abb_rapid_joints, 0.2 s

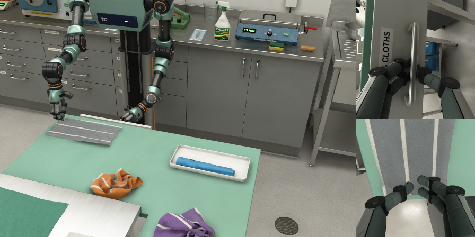R joints 48 -15 47 -8 -93 10, 648 -86 916, 5 4 -100, 100 1 5, 6, tips 0 -12 145, 12 11 147, -12 11 147. L joints -20 -4 78 111 -27 -117, 446 115 752, 85 -42 -31, -34 0 -94, 0, tips 0 2 143, 12 -8 146, -12 -2 144. Torso joints 780. Base. Camera 1935 838 1884, -81 -22 -55, -27 96 1
T_ROB_R: MoveAbsJ [48.2,-14.9,47.4,-8.4,-93.1,9.7], vmax, fine, tool0;
T_ROB_R: g_MoveTo 5.9;
T_ROB_R: Set_thumb [0.0,-11.9,145.5];
T_ROB_R: Set_index [11.5,11.1,146.7];
T_ROB_R: Set_middle [-11.5,11.1,146.8];
T_ROB_L: MoveAbsJ [-19.5,-3.5,77.7,111.5,-26.5,-117.5], vmax, fine, tool0;
T_ROB_L: g_MoveTo 0.0;
T_ROB_L: Set_thumb [0.0,1.5,143.2];
T_ROB_L: Set_index [11.5,-7.6,146.0];
T_ROB_L: Set_middle [-11.5,-2.2,144.0];
Set_torso [780.5];
Set_base [0.0,0.0,0.0];

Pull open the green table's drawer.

T_ROB_R: MoveAbsJ [48.0,-14.9,47.9,-8.5,-93.3,9.7], vmax, fine, tool0;
T_ROB_R: g_MoveTo 6.2;
T_ROB_R: Set_index [11.5,11.0,146.8];
T_ROB_R: Set_middle [-11.5,11.5,146.6];
T_ROB_L: MoveAbsJ [-21.1,-3.5,79.0,111.7,-26.9,-118.0], vmax, fine, tool0;
T_ROB_L: g_MoveTo 0.3;
T_ROB_L: Set_thumb [0.0,-18.7,129.7];
T_ROB_L: Set_index [11.5,10.8,136.3];
T_ROB_L: Set_middle [-11.5,11.0,136.7];
